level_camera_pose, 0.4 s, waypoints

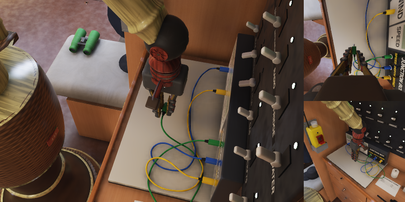R 33 657 462, 2 99 13, 96 1 -30, 14. Camera 1648, 0 80 59, 100 0 0
R508664365502599513596501470014

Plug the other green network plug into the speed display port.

R519665368510599508560500420000
